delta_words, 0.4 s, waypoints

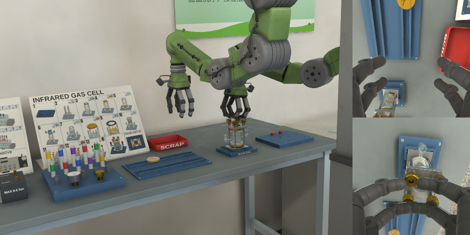R 209 338 1460, -12 99 -8, 56 0 -83, 12, tips 19 -13 132, 18 15 131, -18 5 130, -18 -5 130. L 0 288 1420, 0 100 0, -45 0 89, 74, tips 19 45 146, 18 -45 147, -18 -45 146, -18 45 146. Base. Camera 467, -1 21 98, 100 5 0

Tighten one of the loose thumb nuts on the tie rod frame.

R left 1 down 2 away 10 cw 38 close 12t500520485i500472479m500475478r500526478 L right 0 tipaway 0 open 1t500500500i500500500m500500500r500501500 B500500500
